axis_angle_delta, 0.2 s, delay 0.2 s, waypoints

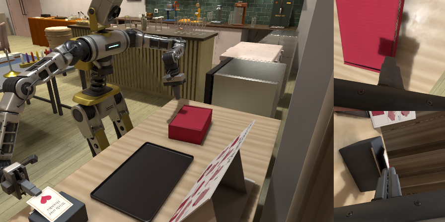R 351 -681 877, 100 -1 -7, 7 0 100, 0. L 449 88 940, 24 3 -97, -97 -3 -24, 0. Base. Camera 977 -966 1445, -44 78 -45, 87 49 0

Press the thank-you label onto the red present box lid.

right position: 9.3 4.5 5.6; rotation: 0.05 0.01 1.00 0.4; gripper: 0.0
left position: 11.8 4.6 1.6; rotation: -0.16 0.00 0.99 5.1
base: -0.1 0.0 -0.1
